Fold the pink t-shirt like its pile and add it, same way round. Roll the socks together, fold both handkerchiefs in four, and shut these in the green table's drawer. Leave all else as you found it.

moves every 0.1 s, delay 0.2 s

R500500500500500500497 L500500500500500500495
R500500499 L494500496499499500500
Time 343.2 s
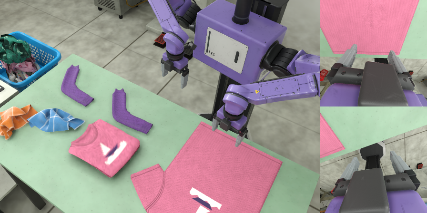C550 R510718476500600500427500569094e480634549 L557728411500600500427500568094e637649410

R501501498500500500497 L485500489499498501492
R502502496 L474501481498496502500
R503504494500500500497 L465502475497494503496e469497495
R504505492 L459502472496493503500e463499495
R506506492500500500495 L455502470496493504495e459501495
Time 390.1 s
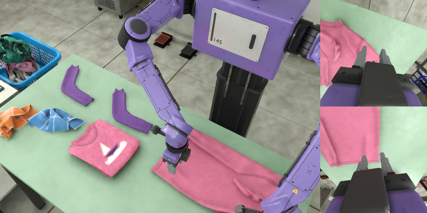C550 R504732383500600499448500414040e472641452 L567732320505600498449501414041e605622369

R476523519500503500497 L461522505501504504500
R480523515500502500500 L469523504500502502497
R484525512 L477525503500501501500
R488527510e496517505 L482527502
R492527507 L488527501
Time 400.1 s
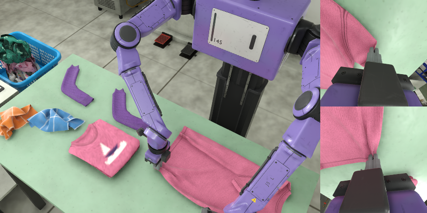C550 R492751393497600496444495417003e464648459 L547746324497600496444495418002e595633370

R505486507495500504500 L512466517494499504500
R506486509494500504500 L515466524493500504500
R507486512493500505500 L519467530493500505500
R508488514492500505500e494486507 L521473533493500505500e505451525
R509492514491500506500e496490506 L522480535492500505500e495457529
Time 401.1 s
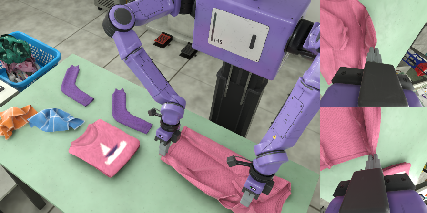C550 R498741402482595474447469421003e461637463 L563724348482595474447469421002e589594392

R509501514492500506500 L526500537491499506500e461506532
R508503512492500506500 L525504535492499506500e475511515
R508505511492500505500 L524510533492500505500e484517499
R508507510492500505500 L523519531492500505500e488527483
R507507508492500505500 L517518522494500504500e493526480
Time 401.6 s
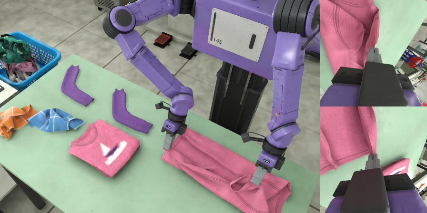C550 R502742409474589463450455426003e462639461 L575725365474589463450455426002e572597404

R505506505 L509511512496500502500e496518486
R502503502497500502500
hold
R500500501
L500500500
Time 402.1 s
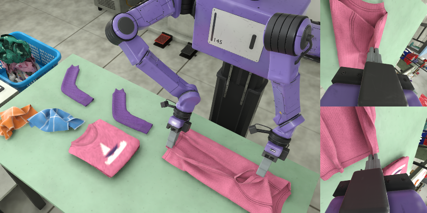C550 R504745411469584455453446430003e463643460 L580730372471585456452447430002e570603399

hold
hold
hold
R501501501 L503505504501500499500e505502492
R501502502499500500500 L506510509503499499500e511505484
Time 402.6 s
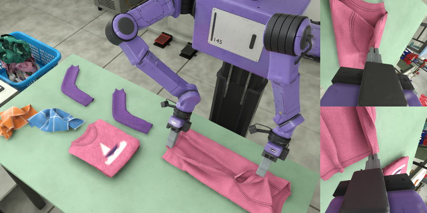C550 R504745411469584455453446430003e463643460 L580730372471585457452448430002e570603398

R502504503498500501500 L509516513504499498500e514510478
R503505503498500501500 L511519515504500498500e512515477
R504506504498499501500 L511520515503500498500e506520480
R503506504498499501500 L511519515
R503507505497500502500 L510519515
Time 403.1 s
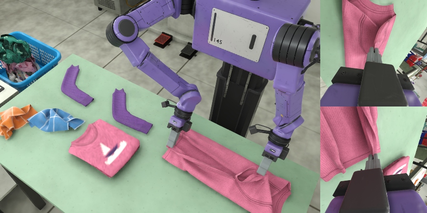C550 R505746412469583453454444431003e463645460 L584737377473588461451452427002e575609390

R502507504497500502500 L510519515499500501500
R503507504497500502500 L510518514497500502500
R503506503 L510517512496500502500
R503505503498500501500 L508514511496500502500
R502505503498500501500 L506512509497500502500
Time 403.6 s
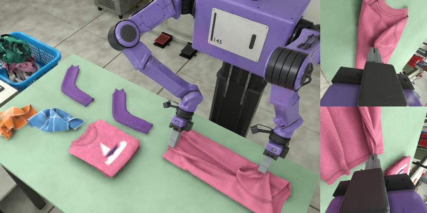C550 R506749414467580450455440433003e465649459 L589745383472587459452450428002e571623386

R501503502
hold
hold
hold
hold
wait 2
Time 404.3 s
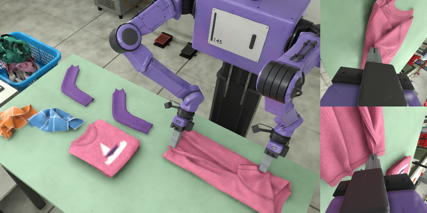C550 R507751415466579449456439434003e465650458 L590748386471585457453447429002e570630385

hold
R498500497 L500501499
R496501494 L499502497
R495501492 L498503496
R495501492500500500510 L497502496500500500505
R496501494500500500504 L498502497
L499501499500500500511
R499499499500500500503 L500500501
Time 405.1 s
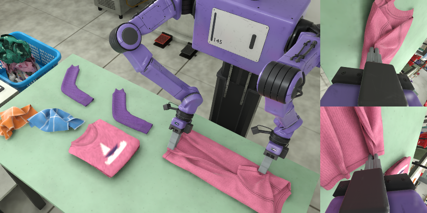C550 R505751412466579449456439434013e465650458 L589749384470585457453447429005e570630385

R500498501500500500519 L501499502501500500510
R501498502 L501498502501500499500
R502497503500500500505e498502502 L502497503502500499505e498495503
R503496504 L502496503503500498500e499491503
R503495505502500499500 L502495503504500497500
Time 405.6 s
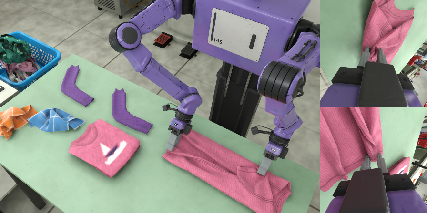C550 R505751412466579449456439434029e465649458 L590749385471586457452448429031e570629385

R504491506505500497500 L502491502508500495500
R505487506508500495503 L502487502511500493500
R505484506511500493500 L502484502514500491500
R503483505512500492500 L502482501514500490500
R501482502512502491500 L500481499514502490500
